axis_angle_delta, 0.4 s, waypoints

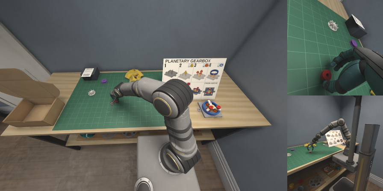R 421 341 45, 0 0 -100, 72 69 0, 33, tips 13 17 104, 20 62 106, 6 62 105. Base. Camera 14 156 615, 61 -2 -79, -4 -100 0

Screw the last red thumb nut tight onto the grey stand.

position: 0.7 0.3 -2.5; gripper: 2.3; thumb: 0.0 0.5 0.0; index: 0.0 -0.6 0.0; middle: 0.0 -0.5 0.0
